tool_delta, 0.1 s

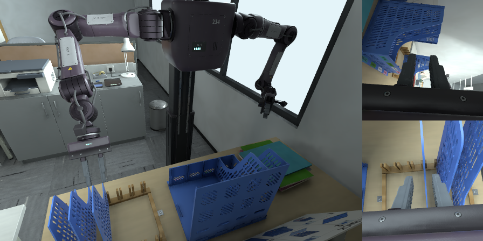R -232 451 379, 25 77 -59, -92 0 -38, 28. L 455 461 835, -39 14 -91, -6 -99 -13, 20. Base. Camera 728, 2 53 85, 100 -4 0

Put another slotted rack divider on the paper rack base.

R499500504500500500500 B500500500
